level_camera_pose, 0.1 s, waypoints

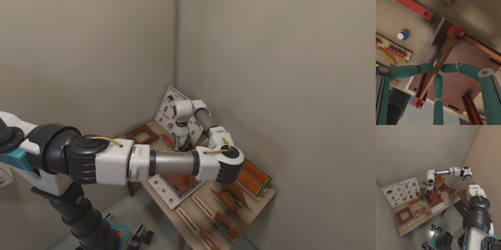R 10 838 674, -1 100 2, 66 2 -75, 13, tips 0 -17 199, 9 6 199, -10 6 199. Base. Camera 1037, 5 69 72, 100 -7 0
R503710418499600502566502425013t500500500i500500500m500500500 B500500500

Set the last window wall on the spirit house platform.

R503709419499600502567502426021t500499500i505503500m497502500 B500501500
